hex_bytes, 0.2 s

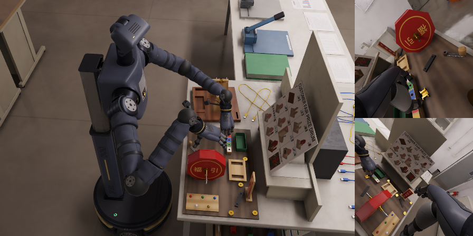R 154 1127 922, 0 100 0, 98 0 19, 96, tips 15 -12 123, 21 106 124, 4 106 125, -13 107 122, -28 104 102. L 281 1457 1262, 5 100 0, -2 0 100, 26, tips 15 -18 124, 15 -75 125, 7 -44 74, -10 -40 66, -21 -39 59. Base. Camera 1535, 1 73 69, 100 -2 0

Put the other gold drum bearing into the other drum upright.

8008008008008008000008008008008008008008008008008008008008008008007FF8088847FC7FA7C9BA8800800800800800800800800800800800800800800800800800800
